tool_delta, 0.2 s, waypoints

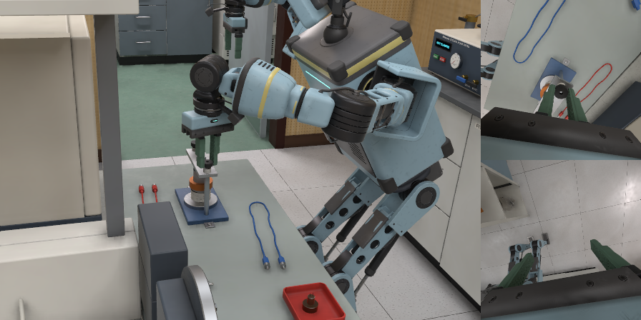R -5 501 2012, 0 100 0, -30 0 95, 110. L -53 562 1219, -1 100 1, -83 0 -56, 23. Base. Camera 716, 2 42 91, 100 -4 0

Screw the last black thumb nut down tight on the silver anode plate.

R500499500 L504500500500502559490 B500500500
